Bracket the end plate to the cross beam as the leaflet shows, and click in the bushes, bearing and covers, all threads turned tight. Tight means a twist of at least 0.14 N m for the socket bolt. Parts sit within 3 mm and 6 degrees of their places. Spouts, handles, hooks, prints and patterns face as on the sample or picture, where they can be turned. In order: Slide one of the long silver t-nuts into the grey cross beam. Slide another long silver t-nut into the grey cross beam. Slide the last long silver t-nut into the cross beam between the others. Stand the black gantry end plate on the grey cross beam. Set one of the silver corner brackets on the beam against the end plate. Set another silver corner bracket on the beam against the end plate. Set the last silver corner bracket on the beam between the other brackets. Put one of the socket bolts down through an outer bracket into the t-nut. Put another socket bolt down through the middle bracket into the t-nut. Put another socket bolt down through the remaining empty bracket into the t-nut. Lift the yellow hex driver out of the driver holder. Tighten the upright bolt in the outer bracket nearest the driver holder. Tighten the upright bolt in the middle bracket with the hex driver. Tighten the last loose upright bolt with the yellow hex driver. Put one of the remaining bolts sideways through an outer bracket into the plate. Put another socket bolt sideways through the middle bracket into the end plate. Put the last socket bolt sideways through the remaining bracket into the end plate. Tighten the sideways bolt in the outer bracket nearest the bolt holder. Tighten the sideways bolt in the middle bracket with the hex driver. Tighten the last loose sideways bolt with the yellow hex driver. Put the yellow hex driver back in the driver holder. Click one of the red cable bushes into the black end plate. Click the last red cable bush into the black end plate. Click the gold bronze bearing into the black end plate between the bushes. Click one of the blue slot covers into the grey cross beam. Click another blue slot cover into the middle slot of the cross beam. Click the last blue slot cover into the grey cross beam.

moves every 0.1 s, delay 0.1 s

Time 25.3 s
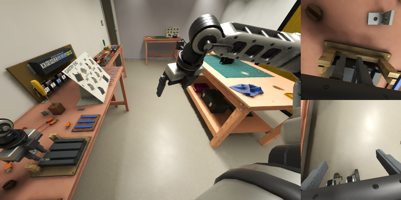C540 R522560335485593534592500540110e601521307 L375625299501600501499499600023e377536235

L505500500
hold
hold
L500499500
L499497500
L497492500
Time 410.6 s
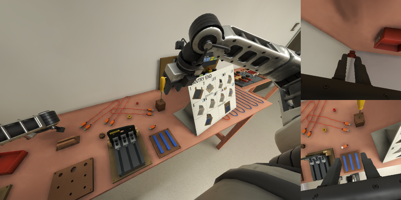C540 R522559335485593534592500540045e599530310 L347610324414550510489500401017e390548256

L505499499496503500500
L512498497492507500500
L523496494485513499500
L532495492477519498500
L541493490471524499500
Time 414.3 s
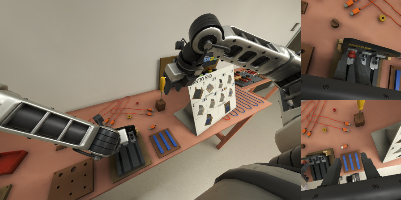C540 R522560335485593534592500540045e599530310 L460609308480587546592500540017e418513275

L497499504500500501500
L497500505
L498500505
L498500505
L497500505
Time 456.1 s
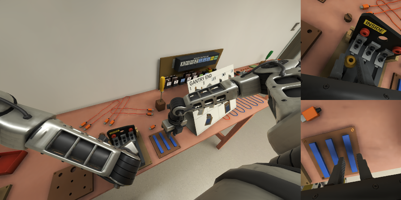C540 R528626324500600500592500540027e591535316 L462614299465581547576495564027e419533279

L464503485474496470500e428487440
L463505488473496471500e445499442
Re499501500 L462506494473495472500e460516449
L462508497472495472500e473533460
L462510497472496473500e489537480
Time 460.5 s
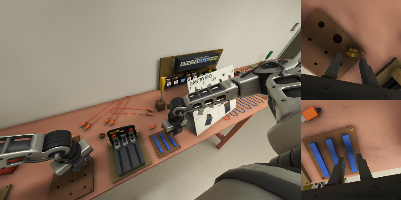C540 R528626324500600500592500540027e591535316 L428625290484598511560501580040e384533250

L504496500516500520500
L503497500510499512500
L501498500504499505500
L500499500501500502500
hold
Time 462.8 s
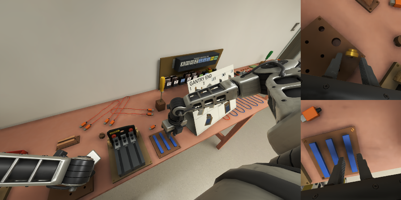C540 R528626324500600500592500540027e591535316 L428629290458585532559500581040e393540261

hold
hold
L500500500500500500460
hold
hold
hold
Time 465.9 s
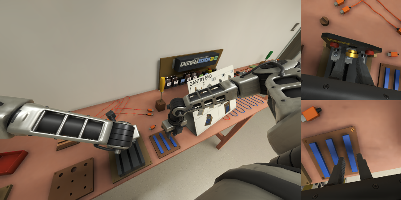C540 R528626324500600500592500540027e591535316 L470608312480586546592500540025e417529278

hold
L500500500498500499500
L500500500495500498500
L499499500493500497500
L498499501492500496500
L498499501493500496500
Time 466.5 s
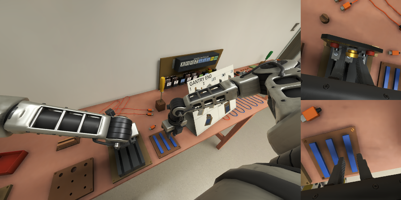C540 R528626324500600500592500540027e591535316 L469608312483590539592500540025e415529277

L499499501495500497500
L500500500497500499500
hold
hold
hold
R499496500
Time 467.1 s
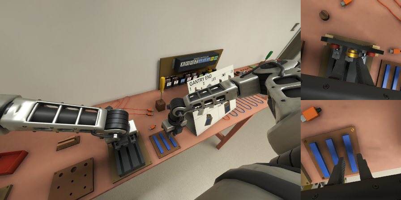C540 R528626324500600500592500540027e591535316 L469608312486593533592500540025e413529276

R497492500
R491488502502496503500
R483485506505492505500
R475484511509487509500
R467486516512483513500
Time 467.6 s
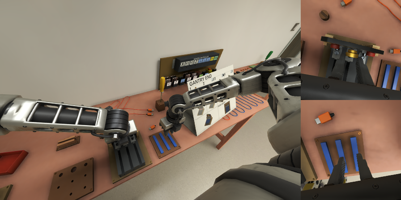C540 R523621325495600505588502547027e591534316 L469608312486593533592500540025e413529276

R463488520514479515500
R460489522515476516500
R459490523516476517500
R460490521515477517500
R464490518514478515500
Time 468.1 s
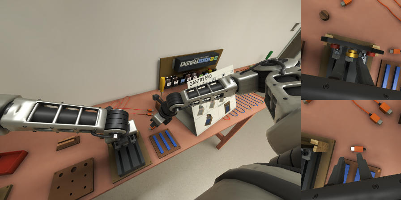C540 R503614336461590522560506580027e589534317 L469608312486593533592500540025e413529276

R469491516513481513500
R478494511509487510500
R487496507505492506500
R494497503
R498499501501499501500
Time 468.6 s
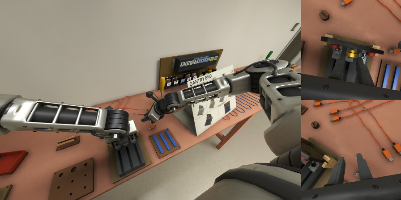C540 R490611343441577523536500593027e587536319 L469608312486593533592500540025e413529276

R500500500
hold
hold
L500499500501500500500
L500499500502500501500
L500499500503500502500
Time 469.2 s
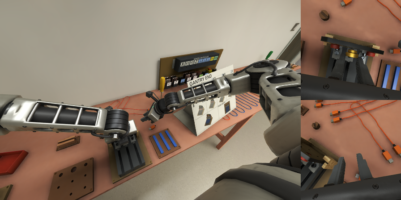C540 R490611343440577523536500593027e587536319 L469608312486593533592500540025e413529276

L501499499504500502500
L501498499504500502500
hold
hold
hold
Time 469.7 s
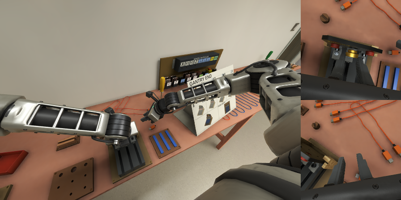C540 R490611343440577523536500593027e587536319 L469608312483591539592500540025e414528277

L500500501
L499500502
L499500503
L498500504
L498500504501499500500
L498500505
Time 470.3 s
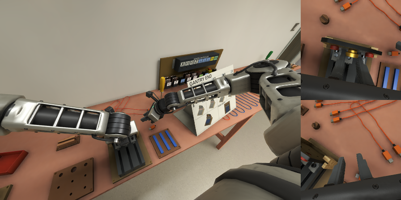C540 R490611343440577523536500593027e587536319 L469608313483591539592500540025e414528276

L498500504500500500500
L498500503
hold
L500500500
hold
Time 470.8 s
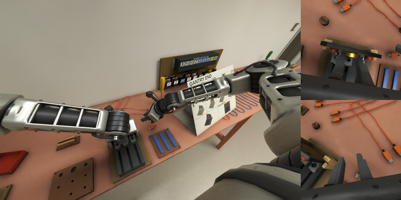C540 R490611343440577523536500593027e586536319 L468608315483591538591500540025e414528276

hold
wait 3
L499500502
L498500504
L497500507
L495500510
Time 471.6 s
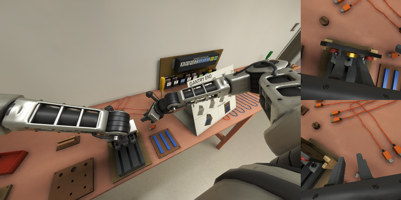C540 R490611343440577523536500593027e586536319 L468608315483591538591500540025e414528276

L494500513
L493501516
L492501518
L491501519
hold
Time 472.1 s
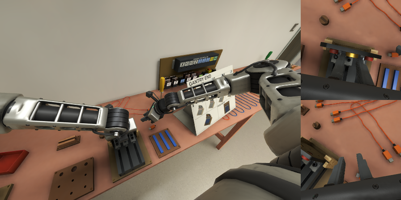C540 R490610343440576524536500593027e586536320 L468608316484592536592500540025e413528277

hold
L492501517
L494501514
L496501509
L498501504
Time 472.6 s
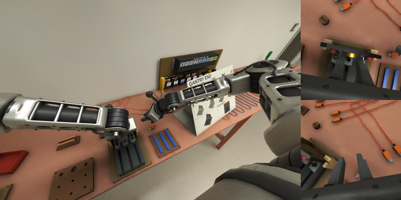C540 R490611343440577523536500593027e586536319 L468608316484592536592500540025e413528277

L499501501
L501501499
hold
L501500498
hold
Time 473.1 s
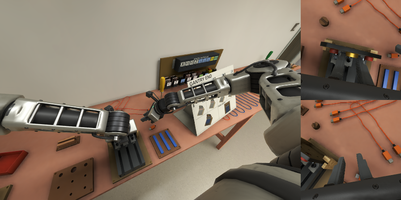C540 R490611343440577523536500593027e587536318 L468607315483590539591500540025e414528276

hold
R506501497497503498500 L501500499
R513504494494506495500
R524507488489512491500 L500500499
R534511483484518487500 L500501500500500500510
R544513478481523483500 L500501500500500500509
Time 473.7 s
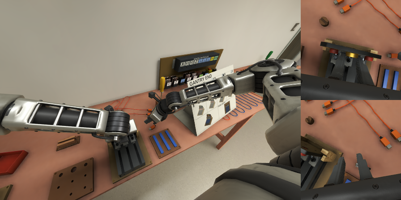C540 R498613339451585521549507587027e588535318 L468608315483590539591500540025e414528276

R550514475480527480500 L500500500
R551515475482528479500 L500497499
R548516476485527479500e501497500 L501494498
R539517480489522482500 L500489494
R527516486492516487500 L497482490
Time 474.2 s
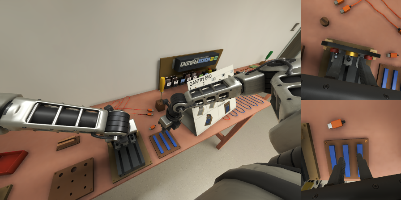C540 R523621326490599505586506551027e592534315 L468606314483590539592500540034e414528276

R515514492496509493500 L488475486
R506510497498504497500 L477470484499500500500
R501505499 L464468481
R500502500 L455468479499500499500
L450468478
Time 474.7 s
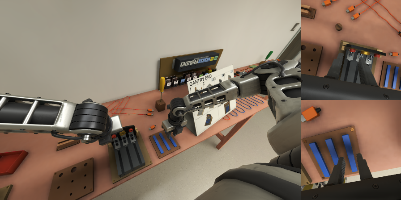C540 R528626323500600500592500540027e591535316 L456591306483591538592500540034e403518268

L449468478498500500500
L448468479498500500500
L448467479
L448467478498500500500
L449468479e483503436
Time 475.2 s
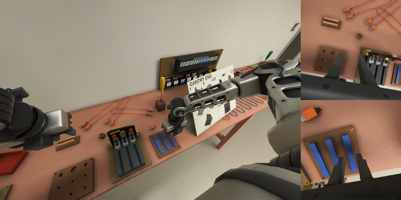C540 R529626324500600500592500540027e591535316 L429574294485592537592499540034e381512236

L453471481e489506442
L459475484499499500500
L471483489
L482490493499500500500
L492495497
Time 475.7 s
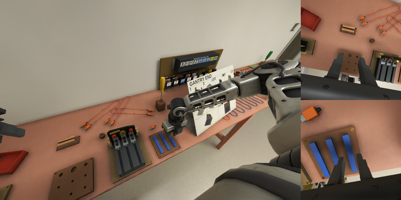C540 R529626324500600500592500540027e591535316 L408561286485592535592499540034e375516209

hold
hold
hold
R500503500
R499507500
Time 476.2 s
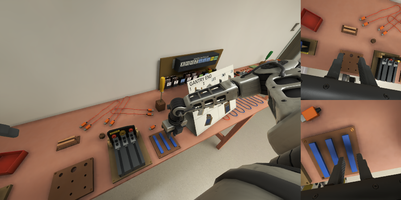C540 R528626324500600500592500540027e591535316 L407560286485592535592500540034e375516207

R499511500
R500512500500499500500
R500510500
R500508500
hold
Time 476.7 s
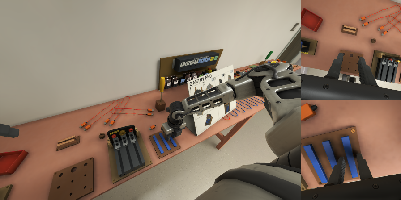C540 R528632324500600500591500541027e589538317 L407560286485592535592500540034e375516207

hold
hold
R500500500500500500482
hold
hold
hold
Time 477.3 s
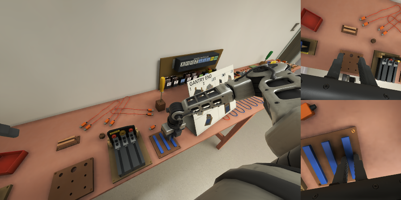C540 R528632324500600500591500541014e589538317 L407560286485593535592500540034e375516207

hold
R500500500500500500494
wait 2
R500499500
R500498500
R500496500
R500493500
R497488498
R492484494
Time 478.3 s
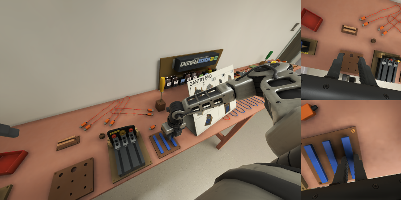C540 R528631324500600500591500541014e589537317 L407560286485593535592500540034e375516207

R482480488 L499500500
R472477481
R462477474e467492517
R455478470 L500500500
R451480469
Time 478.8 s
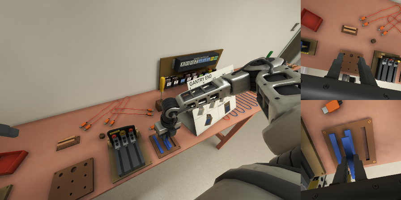C540 R517620316500600500591500541014e582534321 L407560286485592535592500540034e375516207

R451482469
R450482469500500500500
R449483471e440494506
R449489474
R450497479
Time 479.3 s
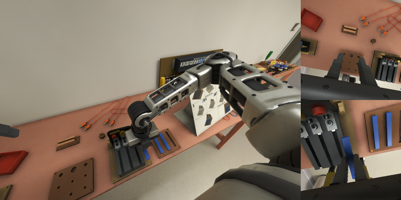C540 R490610300501600500591499541014e552532329 L407560286485593535592500540034e375516207

R455507486
R463515492
R476520497
R487521500
R495516501
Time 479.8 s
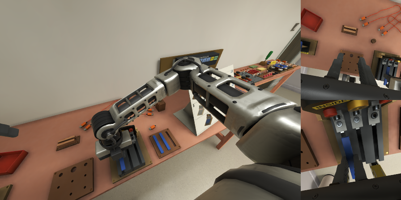C540 R469614293501600500591499541014e529537326 L407560286485593535592500540034e375516207

R499509500
R501504500500501500500
hold
hold
hold
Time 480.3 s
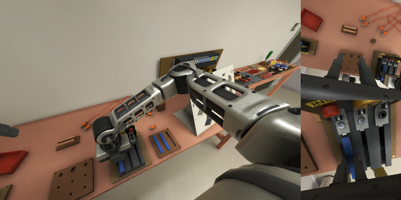C540 R467619293500600500592500540014e527540325 L407560286485592535592500540034e375516207

R500502500
R500504500
R500506500
R500507500
R500507500
R500508499
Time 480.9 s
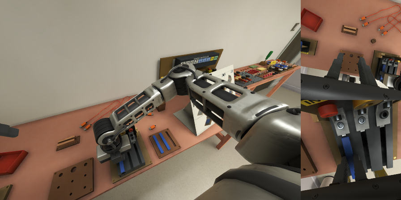C540 R467621293500600500592500540014e527541325 L407560286485593535592500540034e375516207

R500511500
R501514500
R501516500
R501518500
R501519500
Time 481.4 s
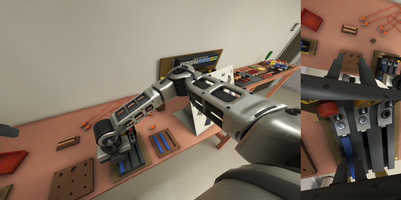C540 R467622293500600501592500540014e526542325 L407560286485592535592500540034e374516208

R501518499
R502515498
R502512498
R502508498
R502503498
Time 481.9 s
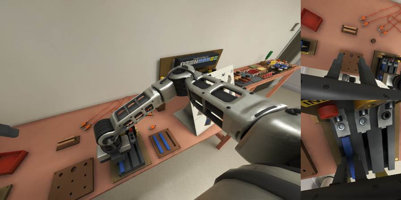C540 R467622294500600501592500540014e527542325 L407560286485592535592500540034e375516207

R501500498
R501498498
R501497498
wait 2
R501498498
hold
R501499498
R501499498500500500510
